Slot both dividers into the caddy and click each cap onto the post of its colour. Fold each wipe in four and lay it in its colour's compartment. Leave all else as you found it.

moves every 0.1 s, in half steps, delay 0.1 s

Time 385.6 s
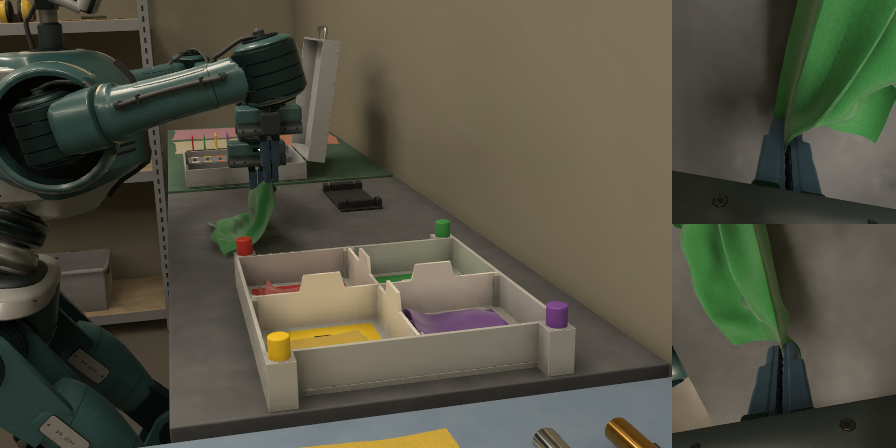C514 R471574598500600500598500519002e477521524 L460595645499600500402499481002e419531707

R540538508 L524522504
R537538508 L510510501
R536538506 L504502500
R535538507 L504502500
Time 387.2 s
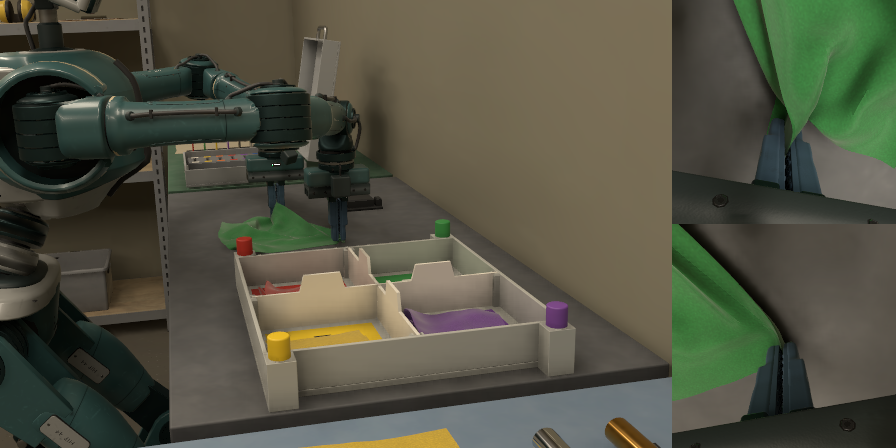C514 R498601603499600500598501520002e479536532 L467600646500600500402500481002e422533705

R502502499499502498500
hold
L499500503
L501500502501500502514
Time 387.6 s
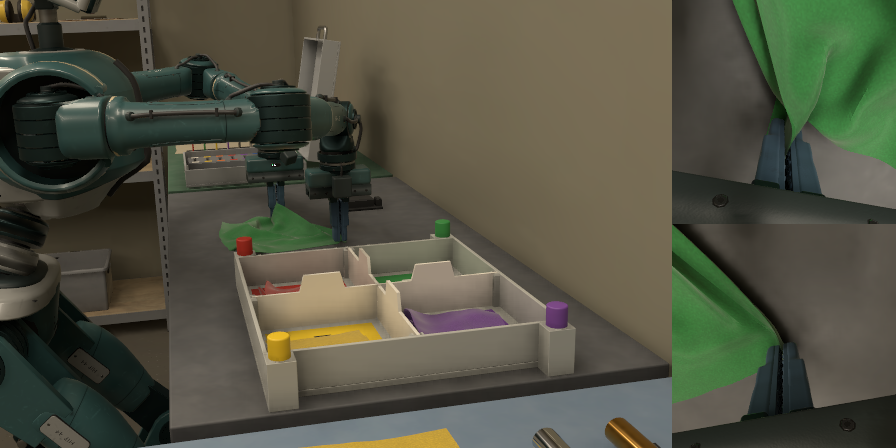C514 R498601604500600500598500519002e479536532 L467601646501600500402501481002e422533705

L509502504
L516504504500500500526
L522502505
L524502504500500500524
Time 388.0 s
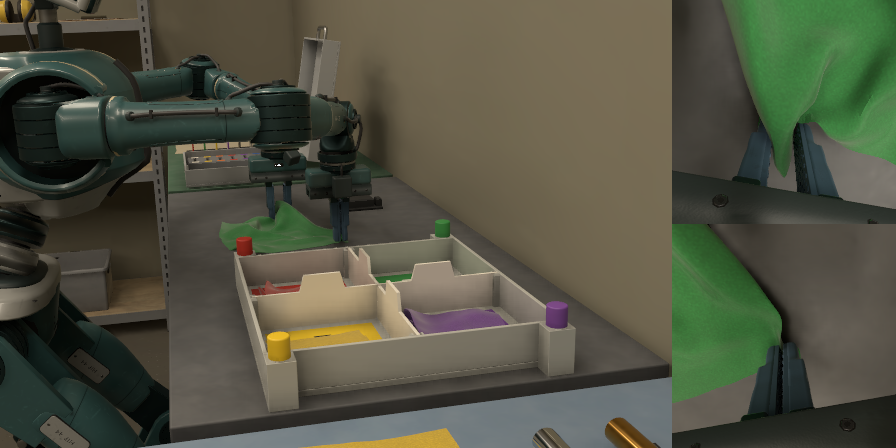C514 R498601603500600500598500519002e479536532 L469601647500600500402501481028e423533705

L524502504
L524502504500500500523
L522502505
L521502504
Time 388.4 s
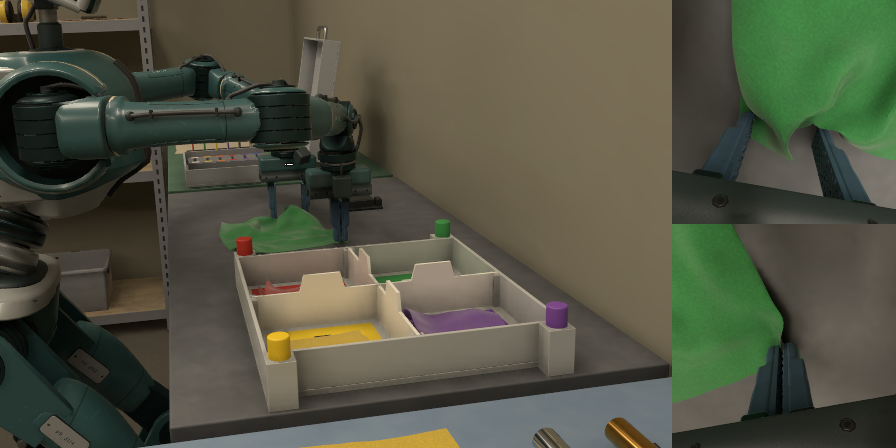C514 R498601603500600500598500519002e479536532 L474601648500600500402500481061e425533703

L515496502
L508486502
L504462502e499476498
L502442503
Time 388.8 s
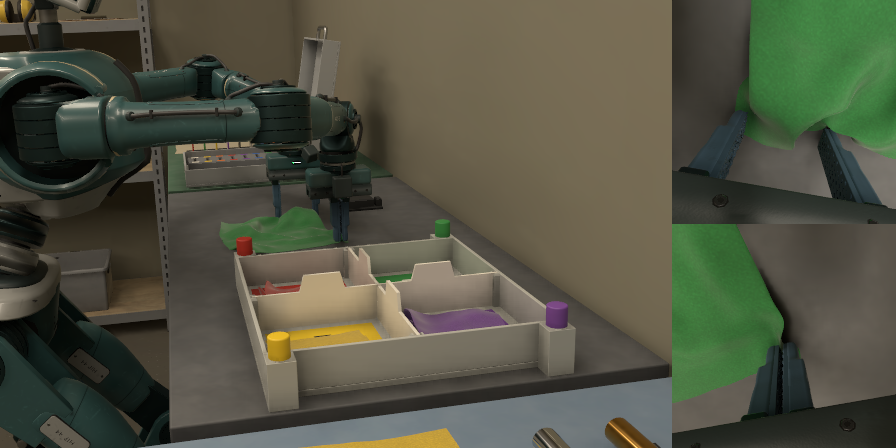C514 R498601603500600500598500519002e479536532 L477599648500600500402500481064e426531703

L500432504
L499434503
L499448503
L501462502
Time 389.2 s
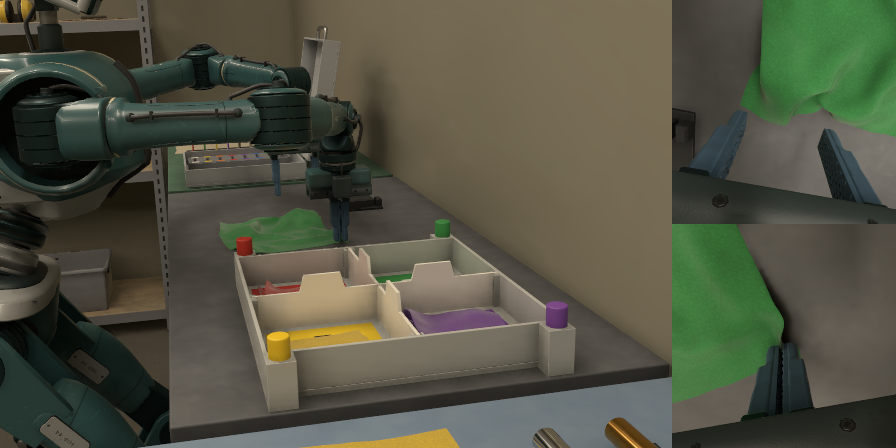C514 R498601603500600500598500519002e479536532 L477585649501600500402501481064e424526703

L500480500
hold
hold
hold
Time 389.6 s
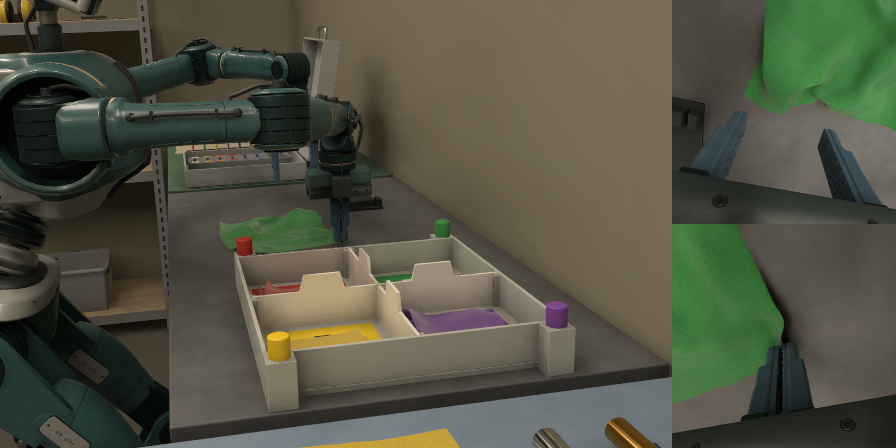C514 R498601603500600500598500519002e479536532 L477581649500600500402500481064e424525703

L489510497500500500497
L476522491500500500491
L464532487
L456540485498500501497
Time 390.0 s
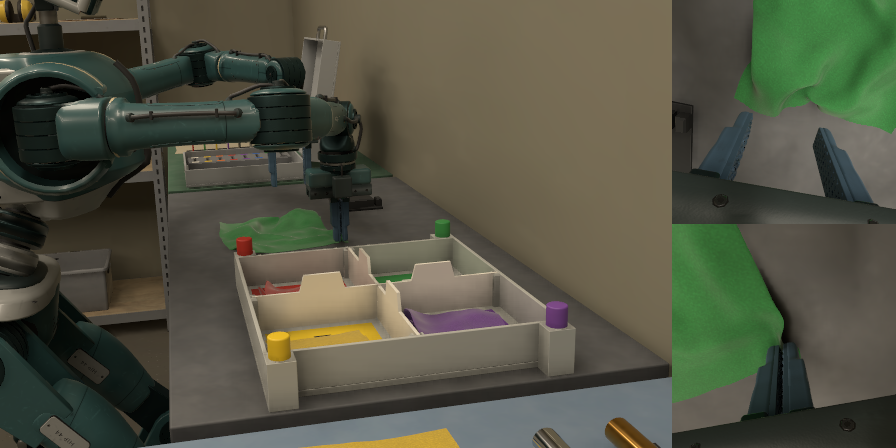C514 R498601603500600500598500519002e479536532 L472585647501600500402501481055e423527704

L461552486e492514507
L476558491
L488550496
L496538500
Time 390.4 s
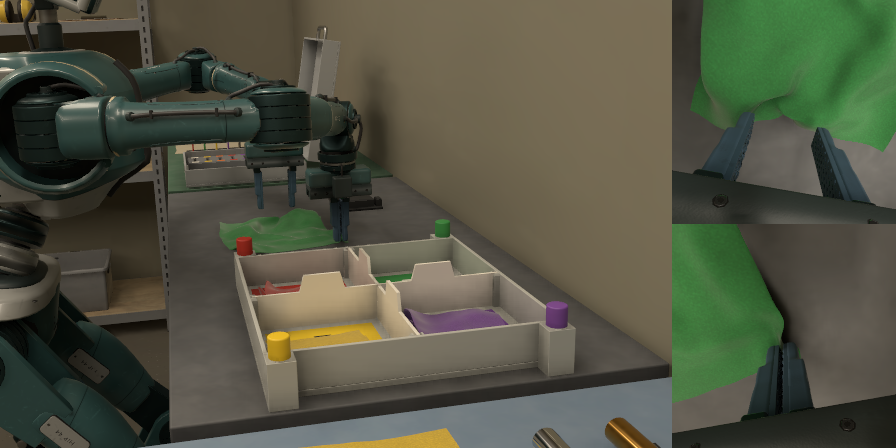C514 R498601603500600500598500519002e479536532 L466596645500600500402500481052e422531705

L500526500
L503514501
L500510500
L500508500
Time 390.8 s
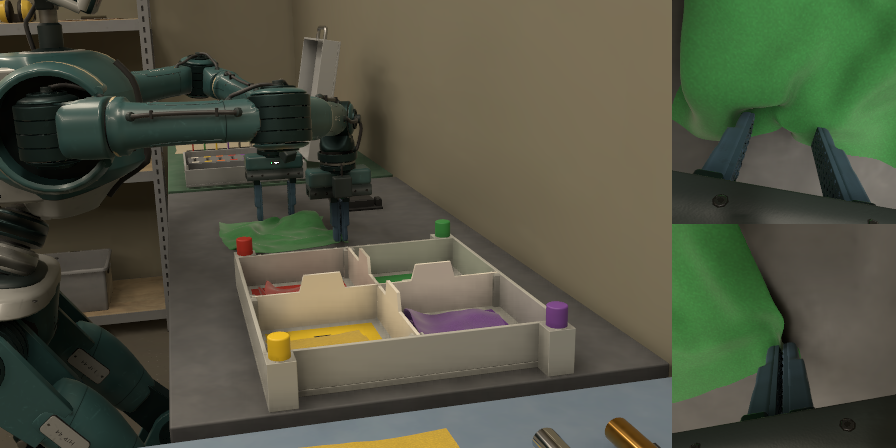C514 R498601603500600500598500519002e479536532 L466600645500600500402500481052e422532705

L500508500
L503508501502500499509
L504506502
L507506503501500502512
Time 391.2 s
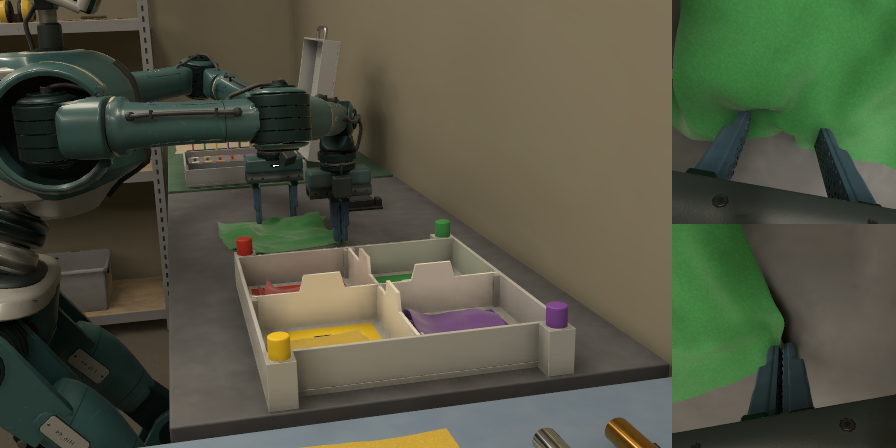C514 R498601603500600500598500519002e479536532 L467601645501600500402501481061e422533705

L510506505
L509506504498500501510
L509506504
L510506505501500502510
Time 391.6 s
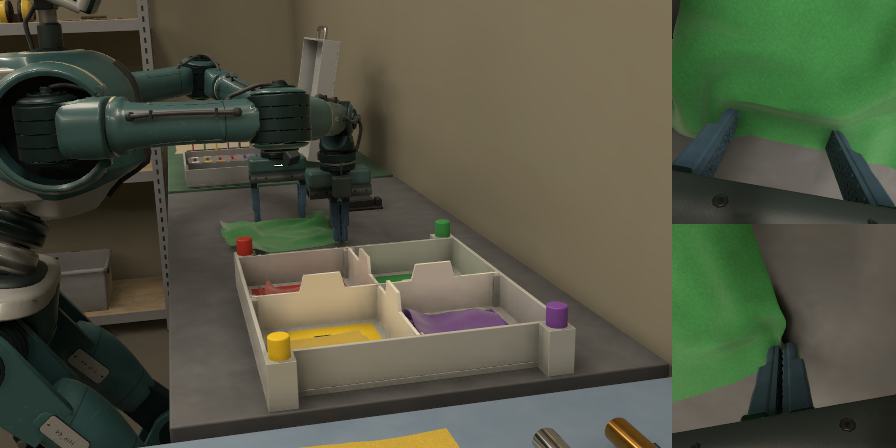C514 R498601603500600500598500519002e479536532 L469601646501600500402501481079e423533705

L510506505501500502500
L509506504
hold
hold
